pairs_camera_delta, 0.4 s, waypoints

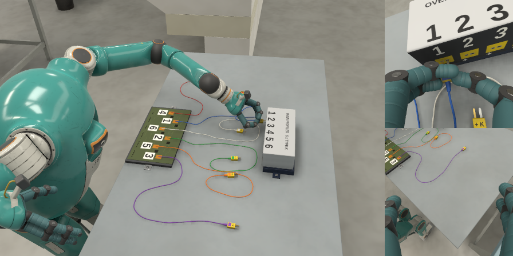R -284 182 839, 67 21 71, 53 54 -65, 126, tips 0 -75 146, 12 74 147, -12 74 147. L 245 -28 1409, 80 54 27, -36 79 -50, 1, tips 0 12 130, 12 3 126, -12 -15 132. Base. Camera 923, -5 -78 -63

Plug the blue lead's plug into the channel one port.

R: position x=+0 y=+0 z=+0 | L: position x=+6 y=+0 z=-1 rotation rx=+0.0 ry=+0.1 rz=-0.1 grip=-1 thumb thumb_x=+0 thumb_y=-17 thumb_z=-11 index index_x=+0 index_y=+4 index_z=-3 middle middle_x=+0 middle_y=+21 middle_z=-13 | base forward=+0 left=+0 turn_left=+0.0
